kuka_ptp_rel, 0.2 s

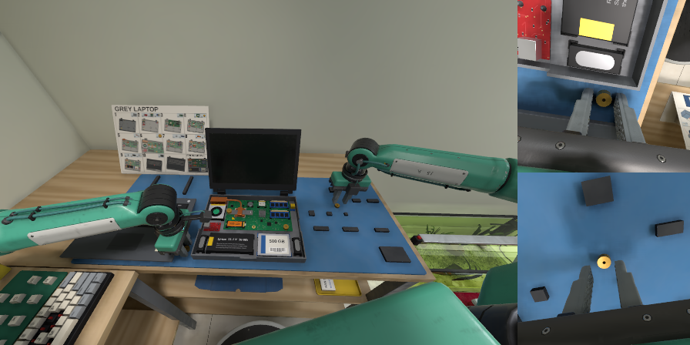R joints 98 77 -107 120 -93 81 -122, 466 -401 846, 0 0 -100, -26 -97 0, 27. L joints 83 43 -95 128 80 -85 -20, 423 142 820, -1 -1 -100, -97 26 0, 26. Torso joints 542. Base. Camera 136 -20 1341, 73 -17 -66, -23 -97 0

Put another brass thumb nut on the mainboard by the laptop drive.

R: PTP_REL {A1 -0.01, A2 -0.06, A3 -0.01, A4 -0.06, A5 0.01, A6 0.00, A7 0.00}
L: PTP_REL {A1 -0.33, A2 -0.05, A3 -0.20, A4 -0.26, A5 -0.34, A6 0.18, A7 -0.17}
